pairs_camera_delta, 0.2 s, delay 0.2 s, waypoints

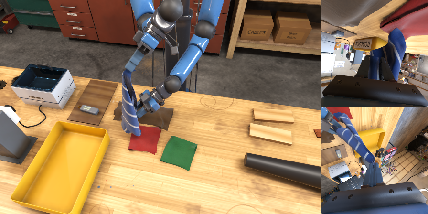R -102 -136 766, -61 76 24, 12 38 -92, 2. L -127 34 1014, -80 60 7, 46 68 -57, 29. Camera 1799, -4 -62 -78

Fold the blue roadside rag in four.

R: position x=+0 y=-1 z=+0 rotation rx=+0.0 ry=-0.1 rz=+0.0 grip=-2 | L: position x=+0 y=+1 z=-1 rotation rx=-0.1 ry=+0.0 rz=+0.0 grip=-5
